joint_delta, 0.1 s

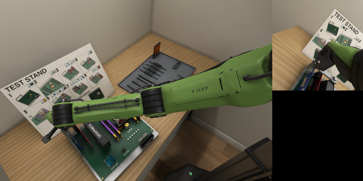R joints 25 32 63 -67 52, 557 -517 112, 0 0 -100, 48 -87 0, 2, tips 12 34 125, 18 57 125, 6 45 70, -10 41 63. Torso joints 847. Base. Camera 390 -117 730, -25 -57 -78, -91 41 0

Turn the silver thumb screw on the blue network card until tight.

R500500500500500498t505501499i498502500m500500499r500500500
